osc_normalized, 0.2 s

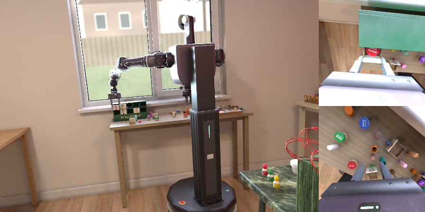R 443 -141 108, 0 0 -100, 45 -90 0, 46. L 550 509 147, 0 0 -100, -18 -98 0, 51. Base. Camera -1496 730 481, 94 -29 -17, -30 -95 -7

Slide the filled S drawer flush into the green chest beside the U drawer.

[0.084, 0.328, -0.085, 0.010, 0.006, -0.060, 0.16, 0.132, -0.016, -0.009, 0.000, 0.000, 0.000, 0.21, 0.000, 0.000, 0.000]
